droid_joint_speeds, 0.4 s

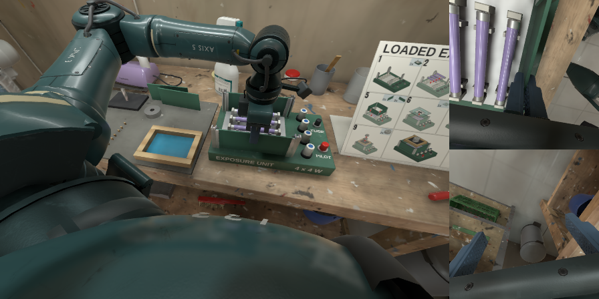R joints 109 92 -89 131 -77 106 -110, 290 -367 162, 1 -1 -100, 49 87 0, 110. L joints 97 48 -94 118 -85 89 6, 394 171 98, 0 0 -100, -90 -45 0, 4. Torso joints 386. Base. Head 36 50. Camera 91 45 430, 52 38 -77, 59 -81 0

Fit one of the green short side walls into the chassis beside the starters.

[0.00, 0.00, 0.00, 0.00, 0.00, 0.00, 0.00, 0.00, 0.05, 0.00, 0.00, 0.00, 0.05, 0.02, 0.00, 0.85, -0.002, 0.000, 0.000, 0.000, 0.00, 0.00]
